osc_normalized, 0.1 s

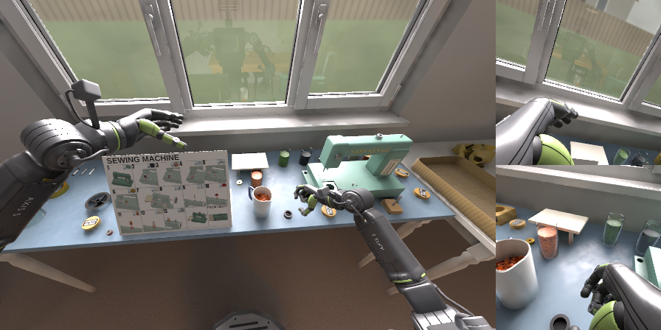R 468 -241 72, 1 51 -86, 100 -2 0, 24, tips 16 20 106, 17 74 107, 6 44 74, -10 40 66, -22 39 60. L 515 122 397, 25 -82 -51, -97 -21 -12, 96, tips 15 12 123, 21 -106 124, 4 -106 125, -13 -107 122, -28 -104 102. Base. Camera 105 -9 636, 73 -8 -68, -11 -99 0

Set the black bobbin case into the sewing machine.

[-0.003, -0.003, -0.005, -0.006, 0.003, 0.000, 0.49, 0.000, 0.000, 0.000, 0.000, 0.000, 0.000, 0.000, 0.000, 0.000, 0.000, 0.000, 0.000, 0.000, 0.000, 0.000, 0.000, 0.000, 0.000, 0.000, 0.000, 0.000, -1.00, 0.000, 0.000, 0.000, 0.000, 0.000, 0.000, 0.000, 0.000, 0.000, 0.000, 0.000, 0.000, 0.000, 0.000, 0.000, 0.000, 0.000, 0.000]
